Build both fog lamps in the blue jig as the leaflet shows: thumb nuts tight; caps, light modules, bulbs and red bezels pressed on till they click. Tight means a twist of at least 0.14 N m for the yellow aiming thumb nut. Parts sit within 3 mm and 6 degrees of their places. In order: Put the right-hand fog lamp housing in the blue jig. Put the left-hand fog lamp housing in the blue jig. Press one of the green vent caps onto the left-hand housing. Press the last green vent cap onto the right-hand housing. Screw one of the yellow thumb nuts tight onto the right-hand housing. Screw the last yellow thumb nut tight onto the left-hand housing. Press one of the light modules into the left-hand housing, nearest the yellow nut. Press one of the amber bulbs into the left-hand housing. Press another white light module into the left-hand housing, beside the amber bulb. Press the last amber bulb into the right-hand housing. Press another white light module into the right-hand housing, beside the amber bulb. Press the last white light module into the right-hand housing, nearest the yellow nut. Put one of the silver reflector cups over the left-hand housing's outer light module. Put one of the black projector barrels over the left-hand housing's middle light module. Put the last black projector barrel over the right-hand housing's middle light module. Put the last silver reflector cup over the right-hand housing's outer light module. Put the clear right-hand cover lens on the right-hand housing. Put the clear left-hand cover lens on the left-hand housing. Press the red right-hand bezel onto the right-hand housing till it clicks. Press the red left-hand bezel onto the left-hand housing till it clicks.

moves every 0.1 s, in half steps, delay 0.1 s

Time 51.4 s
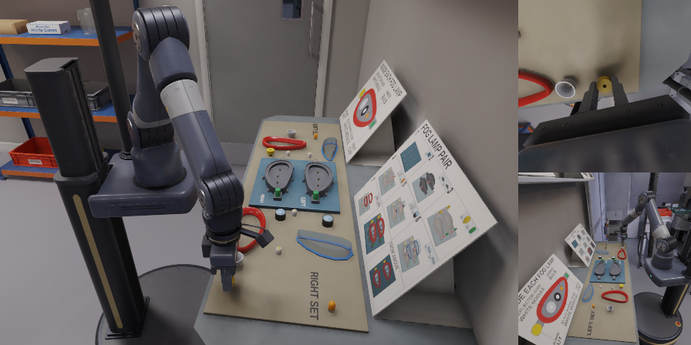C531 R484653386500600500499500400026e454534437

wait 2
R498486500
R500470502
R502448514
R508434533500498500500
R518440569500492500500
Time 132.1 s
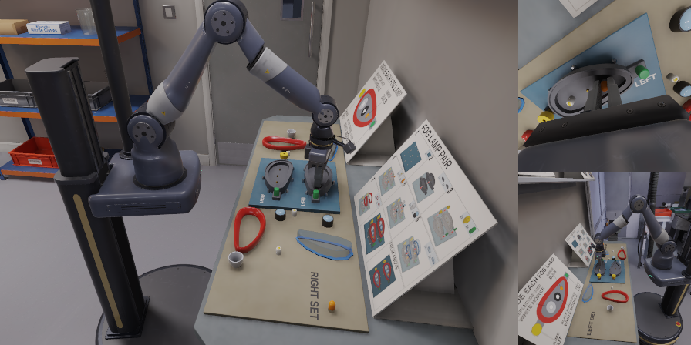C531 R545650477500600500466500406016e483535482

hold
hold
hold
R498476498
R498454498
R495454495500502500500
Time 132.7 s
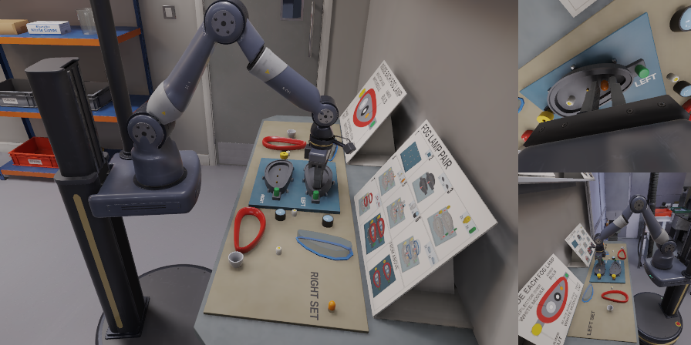C531 R545648476500600500466500406021e482534482

R489466489502506500500
R475482469502528500500
R462494449500554500507
R455500438500576500500
R453498434500590500500
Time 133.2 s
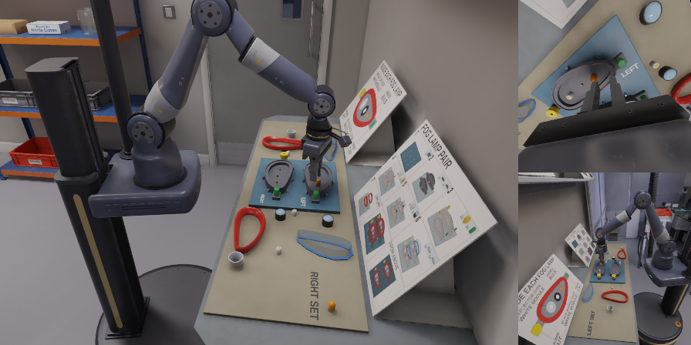C531 R541641470500600500447500415022e475529480

R451498434500594500500
R451502436500592500500
R453516440500580500500
R462528449500560500500
R477532469500532502500
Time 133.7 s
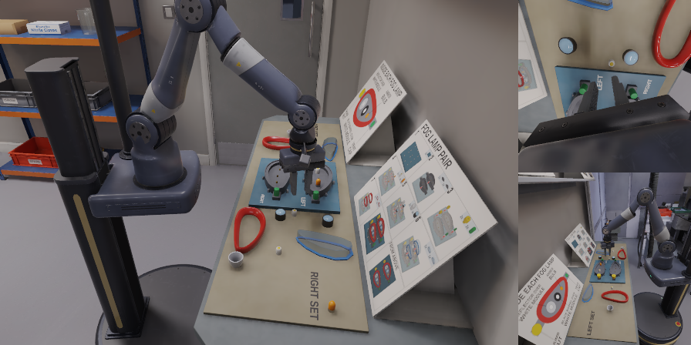C531 R528642453501600500402501482028e469526472

R491528489
R498516498
hold
R498498500500500498500
hold
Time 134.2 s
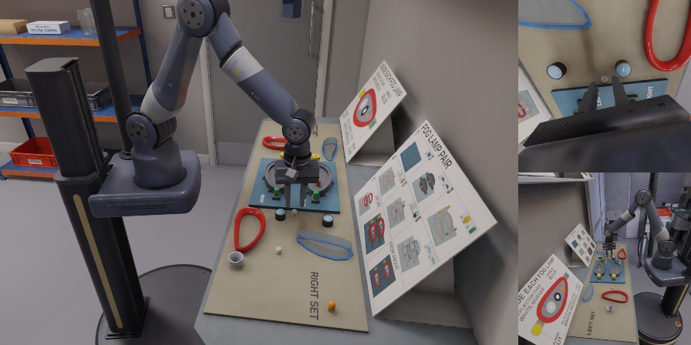C531 R525648449500600500400500496028e471528469

R498500500
hold
hold
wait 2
R500500502500500500494
R500504502
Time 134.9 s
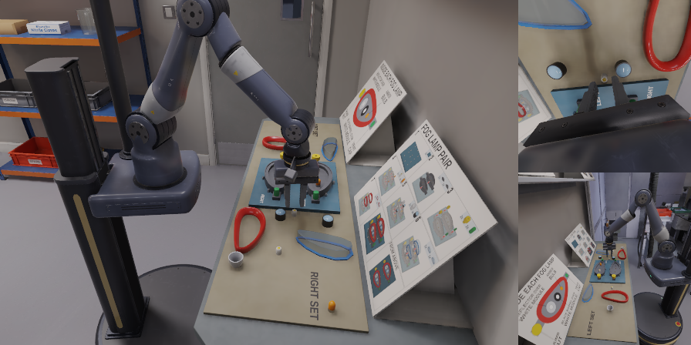C531 R525648449500600500400500496028e471528469

R500516500
R500528500
R500534500
R498530500
R498518500
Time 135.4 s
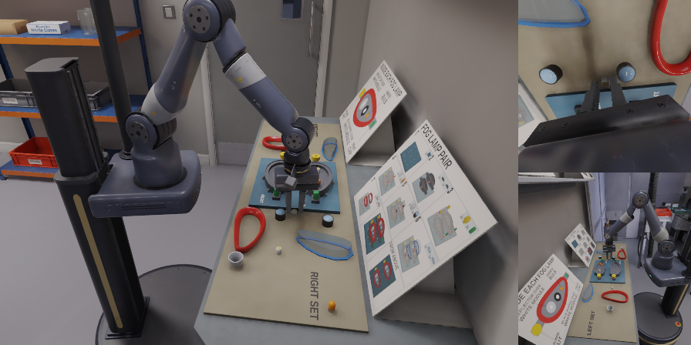C531 R525655449500600500400500496022e474531468

hold
hold
R498498500500500500485
hold
hold
hold
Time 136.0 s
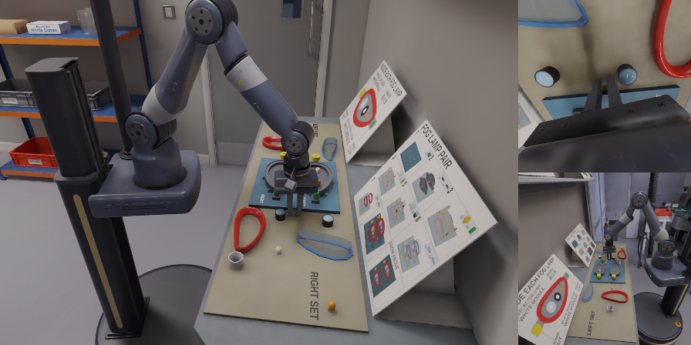C531 R525656449500600500400500496013e475532468

hold
hold
R500476502
R501452506500498500500
R511436523500490500500
R525434543500478500500
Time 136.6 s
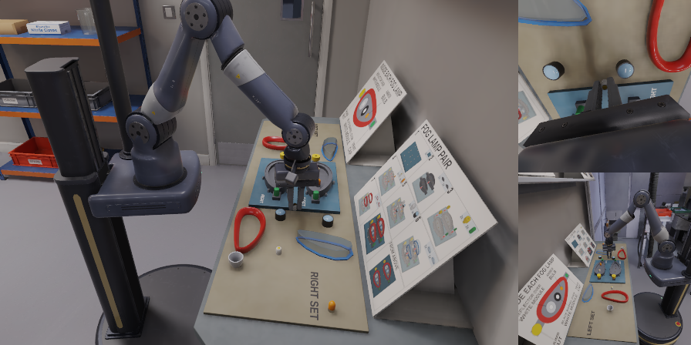C531 R526649450500600500400500495013e473529469

R534452556500454500500
R533474558500432500500
R535488559500420500500
R533494558500418500500
R533498558500420500500
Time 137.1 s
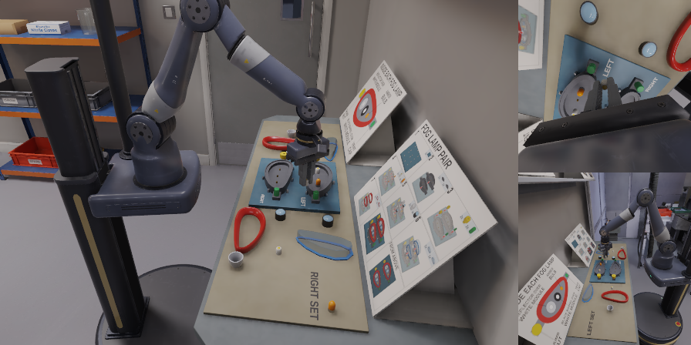C531 R535640465500600500418500443013e471527477

R533498558500418500500
R535500560500420500500
R535502559500424500500
R530514552500444500500
R523526541502470498500
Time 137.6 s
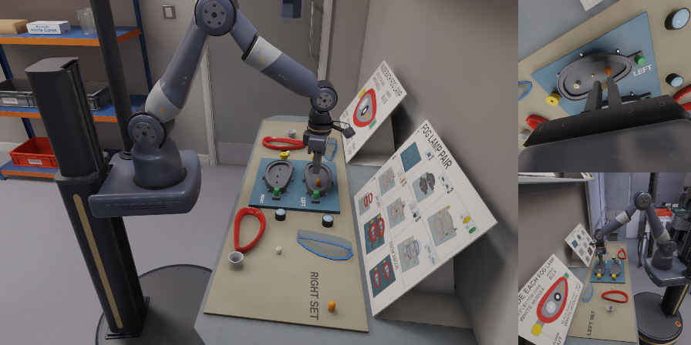C531 R545641481500600499478499403013e477530484

R512530521502488498500
R503526506
R498514500
hold
R498500498
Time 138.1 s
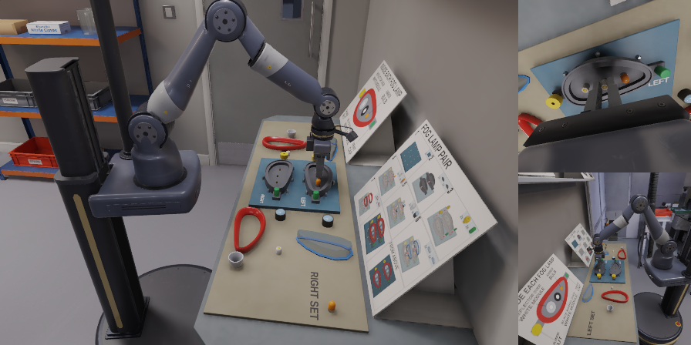C531 R547647486500600500486500401013e482534486

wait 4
R498498500
hold
hold
R498502500
R498506500
R498508500
R498508498
